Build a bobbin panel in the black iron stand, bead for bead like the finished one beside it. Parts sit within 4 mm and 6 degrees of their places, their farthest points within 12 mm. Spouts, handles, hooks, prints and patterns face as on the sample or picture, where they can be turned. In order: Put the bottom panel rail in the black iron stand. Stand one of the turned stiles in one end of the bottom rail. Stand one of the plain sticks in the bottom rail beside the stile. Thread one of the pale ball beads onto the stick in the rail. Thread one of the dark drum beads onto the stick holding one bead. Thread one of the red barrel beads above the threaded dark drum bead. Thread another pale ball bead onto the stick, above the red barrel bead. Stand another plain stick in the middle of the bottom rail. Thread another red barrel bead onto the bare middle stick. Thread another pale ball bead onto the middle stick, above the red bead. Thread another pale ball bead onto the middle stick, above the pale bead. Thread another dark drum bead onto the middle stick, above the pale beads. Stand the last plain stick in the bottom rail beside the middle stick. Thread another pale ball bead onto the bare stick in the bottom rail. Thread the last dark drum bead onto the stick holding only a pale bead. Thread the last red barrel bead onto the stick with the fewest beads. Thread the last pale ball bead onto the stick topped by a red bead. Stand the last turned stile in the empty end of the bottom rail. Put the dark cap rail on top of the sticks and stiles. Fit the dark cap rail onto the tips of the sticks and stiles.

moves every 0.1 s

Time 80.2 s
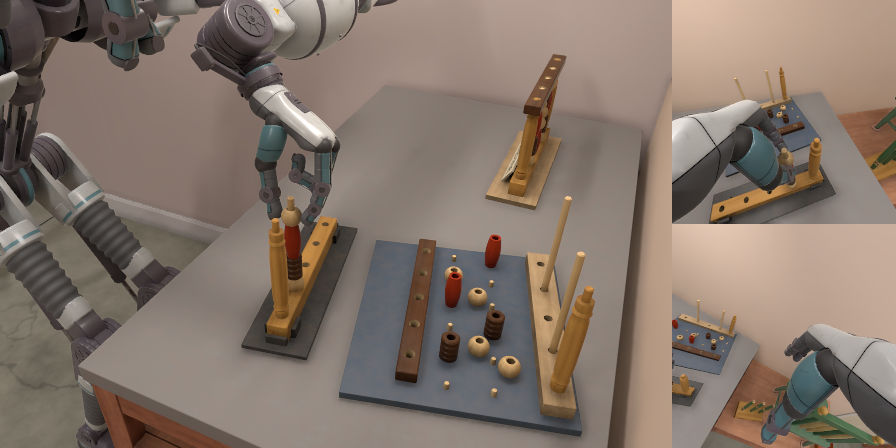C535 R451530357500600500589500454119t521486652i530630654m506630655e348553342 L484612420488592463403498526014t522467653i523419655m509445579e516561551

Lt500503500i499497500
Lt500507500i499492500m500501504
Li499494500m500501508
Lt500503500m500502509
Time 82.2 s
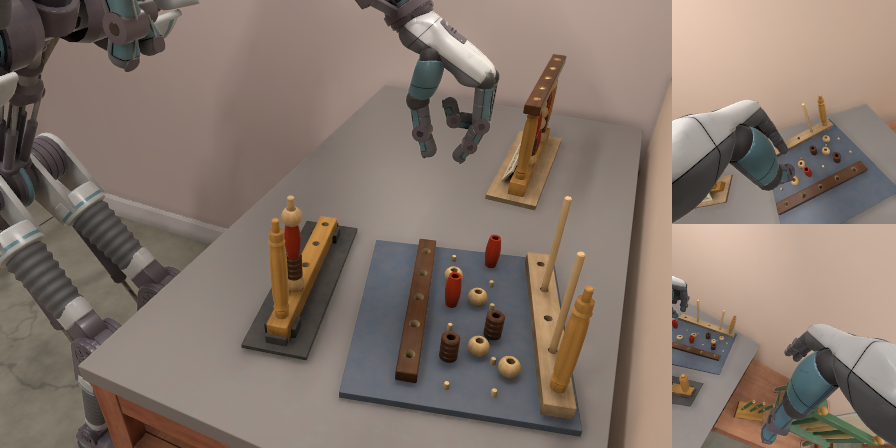C535 R451529357500600500589500454119t521486652i530630654m506630655e349554342 L539589425495599485403499526008t522463653i524424654m509446592e514547557

L554495494507500497500m500500501e499496480
L554498494507500497500e499498477
L554499493506500496500e498496477
L553504493505500496500
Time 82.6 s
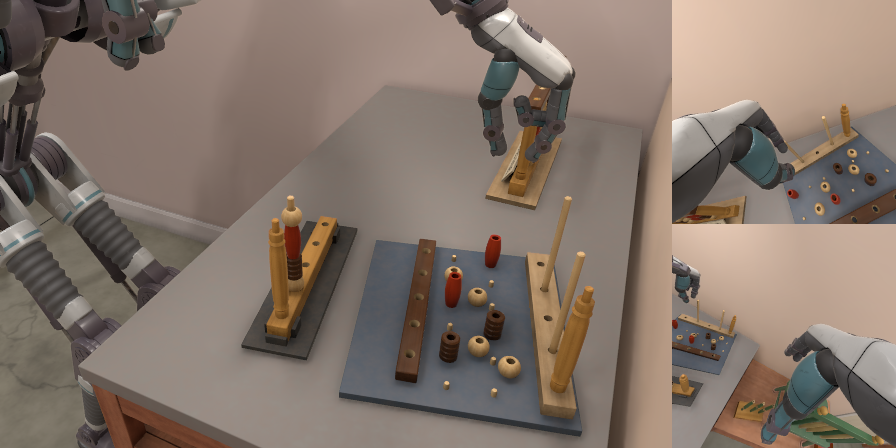C535 R451529357500600500589500454119t521486652i530630654m506630655e349553342 L561588423498600495403499526010t522464653i523420655m509446593e513545548

L548509494504500497500
L536517496503499498500
L524520497
L511518498
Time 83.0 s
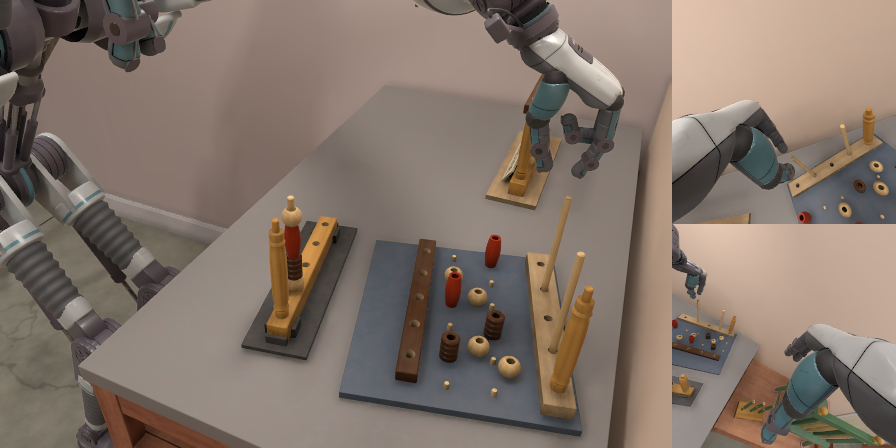C535 R451530357500600500589500454119t521486652i530630654m506630655e349553342 L575594422499600499403500525010t522464653i523420655m509446593e513548540

L504513500
L500506500
L500502500500500499500
hold
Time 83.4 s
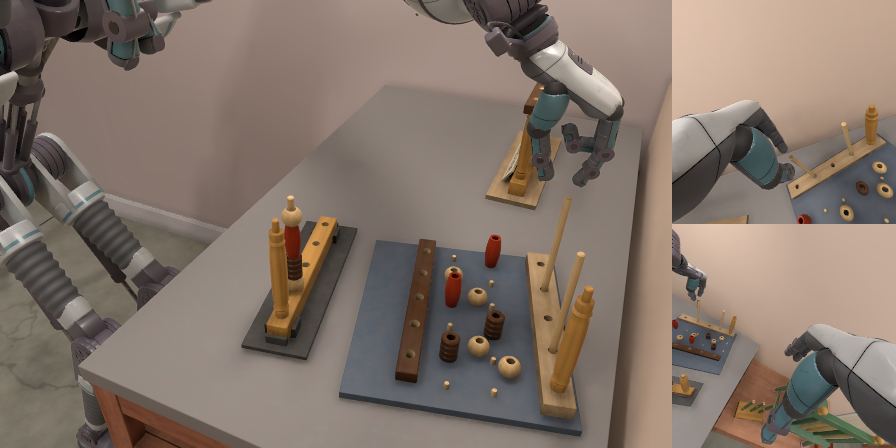C535 R451529357500600500589500454119t521486652i530630654m506630655e349553342 L576597422500600499403501525010t522464653i523420655m509446593e514550540

hold
hold
hold
L502502499
L504505499e500500497
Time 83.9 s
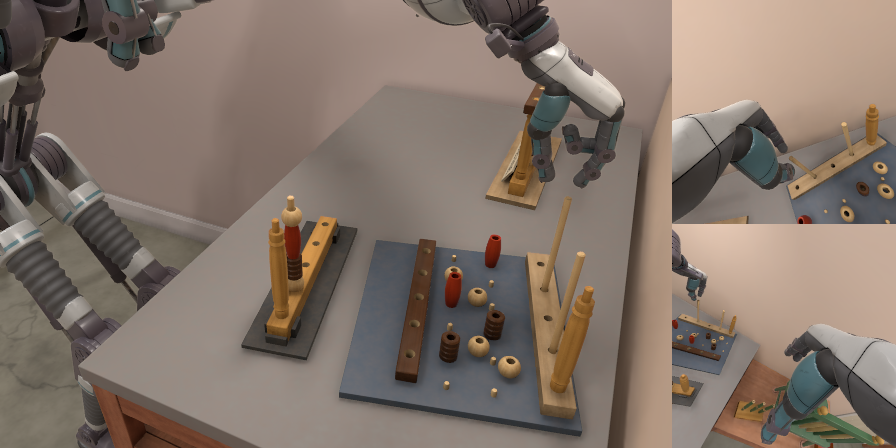C535 R451529357500600500589500454119t521486652i530630654m506630655e349553342 L576598422500600499403501525010t522464653i523420655m509446593e514550540

L506512498e500501496
L507518498501500499500
L505523499
L502521499t500499500i500502500
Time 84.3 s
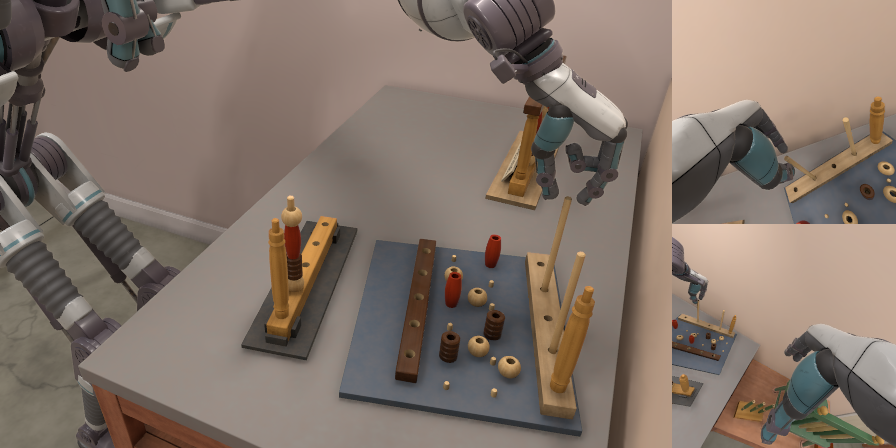C535 R451530357500600500589500454119t521486652i530630654m506630655e348553342 L578605421501600500403501525010t522464653i523420655m509446593e514552538

L500516500t499496500i500505500
L500509500i500505500
L500504500t500496500i501505500
Lt500496500i501505500
